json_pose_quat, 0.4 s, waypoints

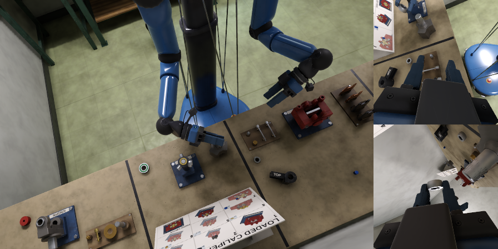R 459 -148 156, 59 79 -16, -54 24 -81, 29. L 386 97 180, 4 -77 -64, -86 30 -42, 46. Base. Camera 757 -296 1071, -41 5 -91, 36 93 -11
{"right": {"position": [0.459, -0.148, 0.156], "rotation": [0.650, -0.615, 0.446, -0.007], "gripper": 0.029}, "left": {"position": [0.386, 0.097, 0.180], "rotation": [0.194, 0.453, -0.782, 0.381], "gripper": 0.046}, "base": [0.000, 0.000, 0.000]}

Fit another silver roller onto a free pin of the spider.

{"right": {"position": [0.405, -0.272, 0.142], "rotation": [0.721, -0.582, 0.335, -0.168], "gripper": 0.000}}
